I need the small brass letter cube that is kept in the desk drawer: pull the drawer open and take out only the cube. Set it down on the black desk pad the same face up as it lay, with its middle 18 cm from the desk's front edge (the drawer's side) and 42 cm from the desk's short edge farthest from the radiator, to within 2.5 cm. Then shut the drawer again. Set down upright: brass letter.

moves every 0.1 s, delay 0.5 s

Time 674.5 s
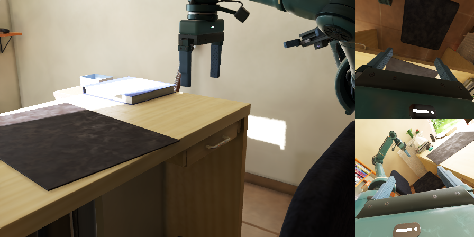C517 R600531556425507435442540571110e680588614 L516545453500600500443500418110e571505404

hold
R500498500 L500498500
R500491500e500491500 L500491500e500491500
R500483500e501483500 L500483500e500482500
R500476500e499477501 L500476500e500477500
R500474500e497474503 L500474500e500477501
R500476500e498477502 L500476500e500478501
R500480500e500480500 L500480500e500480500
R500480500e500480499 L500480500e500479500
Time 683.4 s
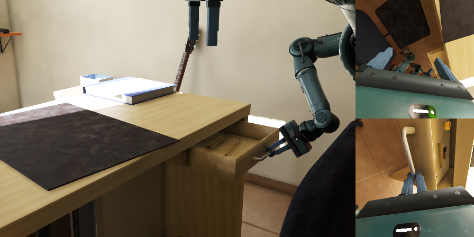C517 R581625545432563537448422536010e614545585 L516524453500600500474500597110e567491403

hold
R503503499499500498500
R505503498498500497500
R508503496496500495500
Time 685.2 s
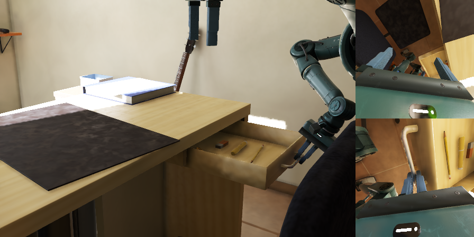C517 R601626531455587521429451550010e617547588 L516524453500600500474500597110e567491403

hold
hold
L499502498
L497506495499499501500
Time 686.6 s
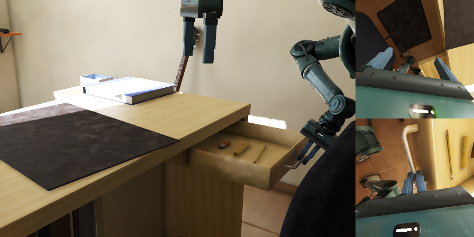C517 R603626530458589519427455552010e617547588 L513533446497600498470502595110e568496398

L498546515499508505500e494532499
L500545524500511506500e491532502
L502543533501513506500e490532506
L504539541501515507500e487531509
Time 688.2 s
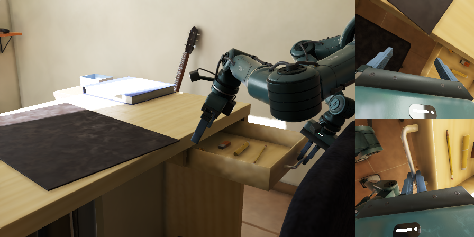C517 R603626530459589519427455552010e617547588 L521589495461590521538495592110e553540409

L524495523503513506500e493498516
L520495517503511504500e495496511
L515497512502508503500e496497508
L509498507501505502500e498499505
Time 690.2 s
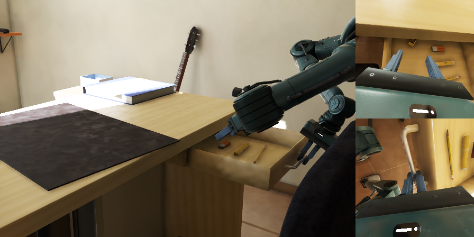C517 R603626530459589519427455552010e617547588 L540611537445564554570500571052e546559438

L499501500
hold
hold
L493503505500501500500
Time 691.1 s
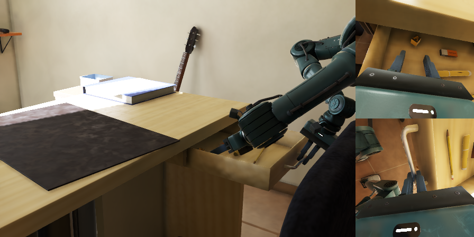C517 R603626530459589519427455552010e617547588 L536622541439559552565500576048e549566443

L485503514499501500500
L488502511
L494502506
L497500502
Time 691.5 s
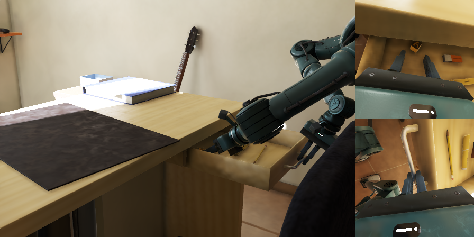C517 R603626530459589519427455552010e617547588 L529625546442561554569500573048e548565447

hold
L500500500500500500460
L500500500500500500460
L500500500500500500460
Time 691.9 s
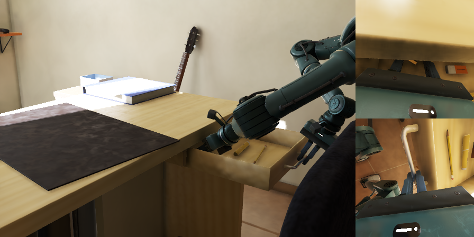C517 R603626530459589519427455552010e617547588 L522627552443562555570500572048e547564452

L500500500500500500463
hold
hold
hold
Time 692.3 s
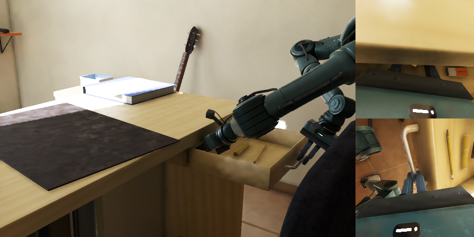C517 R603626530459589519427455552010e617547588 L522627552443562555570500572041e547564453

hold
L506498493
L513495486
L519491480498502498500
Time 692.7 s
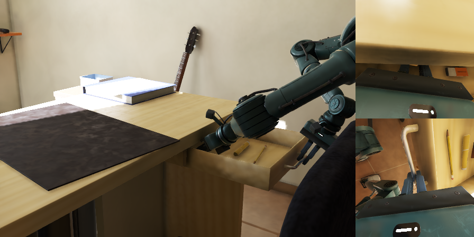C517 R603626530459589519427455552010e617547588 L522627552443562555570500572021e547564453

L523488477496503496500
L518476478495501495500
L511464482495497495500e490476488
L503454488496493495500e489474495
L498449491497490496500e490476499
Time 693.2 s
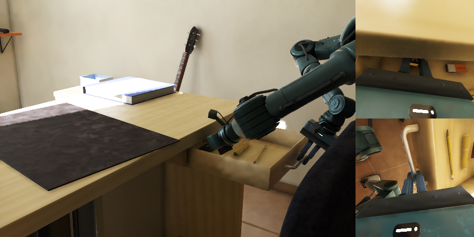C517 R603626530459589519427455552010e617547588 L525625548444562555570500572021e547563447

L494447491498489497500
L491448488498488498500
L480456481498488499500
L470468473499489500500
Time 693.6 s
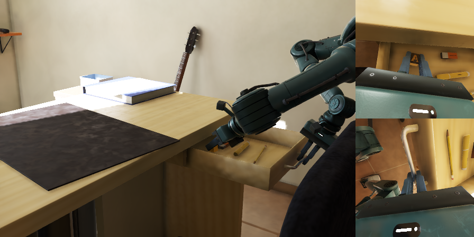C517 R603626530459589518427455552010e617547588 L532616540448569551570500571021e544557442

L461482467500490501500
L458493465501492502500
L456498464501492502500
L457499464501493503500
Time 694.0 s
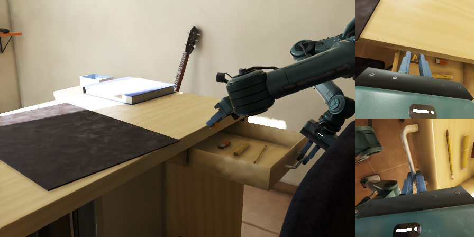C517 R603626530459589518427455552010e617547588 L529594535444573540558500582021e541547441

L456499464501493503500
L457500464501493502500
L457500464500492502500
L458500464500492503500
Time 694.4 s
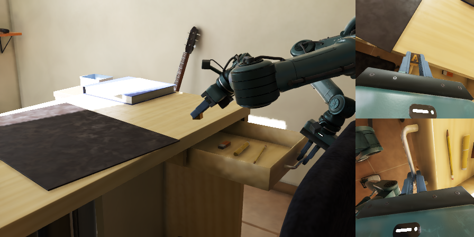C517 R603626530459589518427455552010e617547588 L512585520438572530544501590021e543540427

L457499464501493503500
L457499464501493503500
L457499463501492502500
L458500464501493502500e501495497
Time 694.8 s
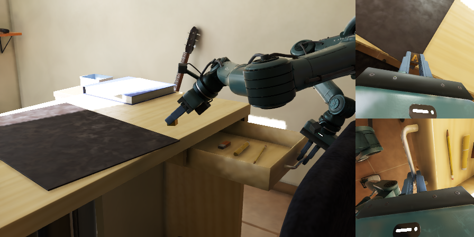C517 R603626530459589518427455552010e617547588 L495585506433570525535501594021e546537419

L458499463500493503500
L458499464500493503500
L458500464501492503500
L458500464501492503500
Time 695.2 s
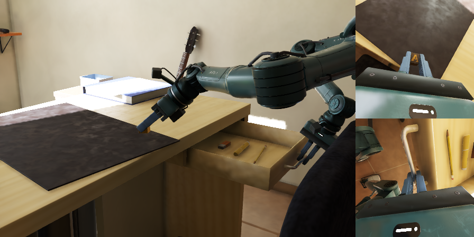C517 R603626530459589518427455552010e617547588 L476585491428567517525501597021e548536414

L459502467501493502500
L461505472501494502500
L466512480500496502500
L473517489
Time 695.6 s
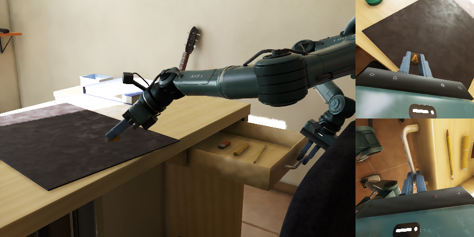C517 R603626530459589518427455552010e617547588 L458585475425565510514501599021e548535414

L482518496500499501500
L489515500
L495509501
hold
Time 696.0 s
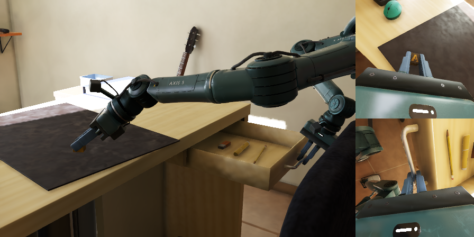C517 R603626530459589518427455552010e617547588 L439587460422562503503500600021e545537420

hold
hold
hold
L500501501
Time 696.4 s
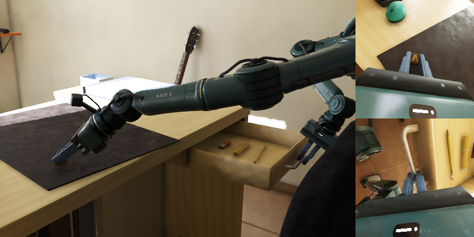C517 R603626530459589518427455552010e617547588 L431594457421561501501500600021e542541430

L499503501
L500504500
L500504499
L500503500
L500504501
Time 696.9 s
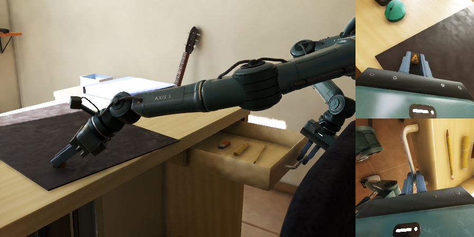C517 R603626530459589518427455552010e617547588 L430595457421561501501500600021e542542431

L500504500
R500500500500500500500 L500500500
hold
hold
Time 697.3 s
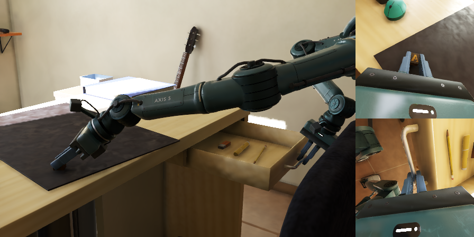C517 R603626530459589518427455552010e617547588 L430596457421561501501500600021e542542431

hold
hold
hold
L500500500500500500524
hold
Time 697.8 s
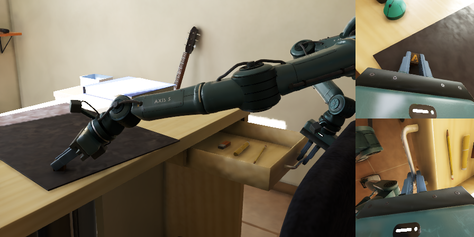C517 R603626530459589519427455552010e617547588 L430597457421561501501500600021e542543432

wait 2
L501500500500500500507
L505494500
L510487499500500499508
L514478499500500498500
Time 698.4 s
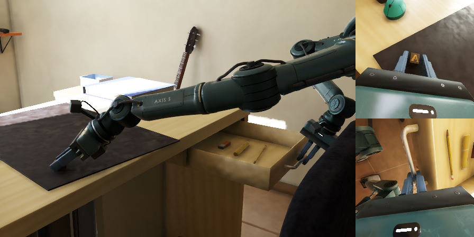C517 R603626530459589519427455552010e617547588 L430597457421561501501500600039e542543432

L518473500500500497507
L520471500500500495500
L521471500500500493504
L518474500500500493500
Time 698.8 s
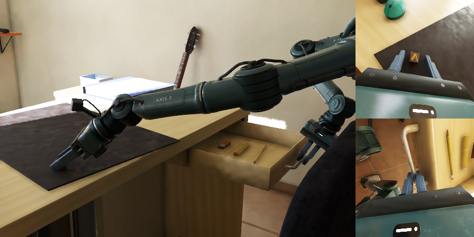C517 R603626530459589518427455552010e617547588 L432594457421562501501500600058e543541428

L514480500500500494500
L508489500
L503496500
hold
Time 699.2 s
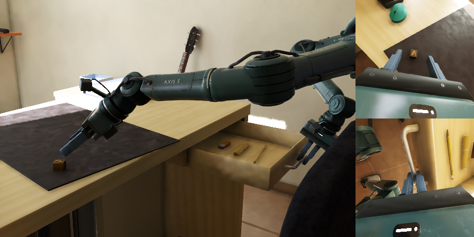C517 R603626530459589518427455552010e617547588 L439584457425566501501500600069e545536420

hold
R494500504501500501500
R487500509502500503500
R478500516503500505500
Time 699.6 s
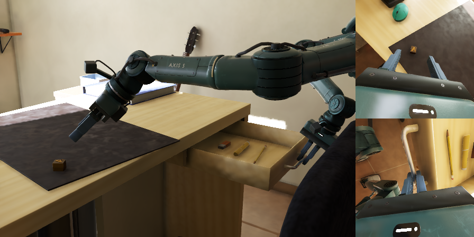C517 R603626530459589518427455552010e617547588 L445576457429571501501500600069e547532416

R471500520504500507500
R465499525506500508500
R460499528507501509500
R457499530507501510500e499488504
R457499531507500510500
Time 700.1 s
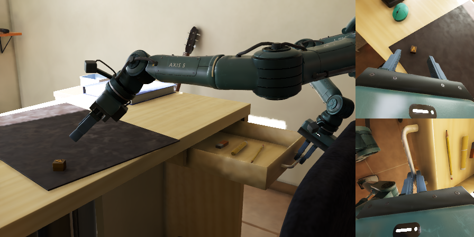C517 R600626532457588520428453551010e617546589 L445576457429571501501500600069e547532416

R457498531507500510500
R458498530507501509500
R457498530507501509500
R459498529506501509500e498498498
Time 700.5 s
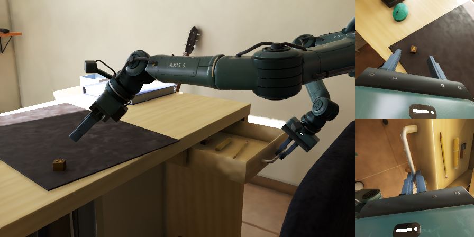C517 R583626544445579527435439546010e618541592 L445576457429571501501500600069e547532416

R462498527504500506500e499496500
R467498523e499495500
R474498519
R479498515
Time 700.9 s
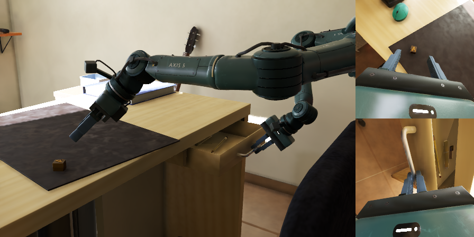C517 R567626555437570534443428540010e618540593 L445576457429571501501500600069e547532416

R486497510
R491497506
R494497504
R495497504
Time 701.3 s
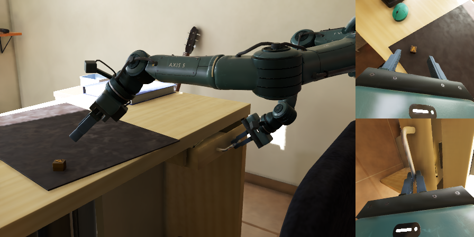C517 R550625567432564537447423537010e617538593 L445576457429571501501500600069e547532416

R496497503
R496497503
R497497502
R497497502
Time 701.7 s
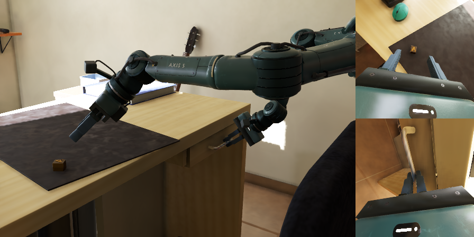C517 R546625570433564537447423537010e617538593 L445576457429571501501500600069e547532416

R497497502
R497497502
hold
hold
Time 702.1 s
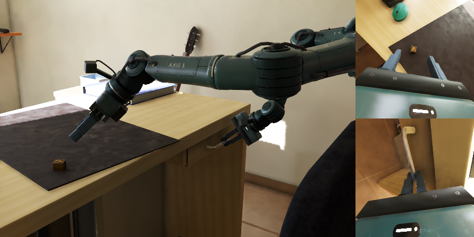C517 R545625571433564537447423537010e617538593 L445576457429571501501500600069e547532416

R500499500500500500500
hold
hold
hold
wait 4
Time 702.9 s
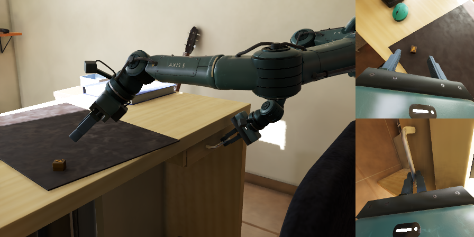C517 R545625571433565537447424537010e617538593 L445576457429571501501500600069e547532416

R500500500500500500516
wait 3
R503499498500500500500
R507493496500500501500
R512485494500500502509
R520478491
R527472489500500500518
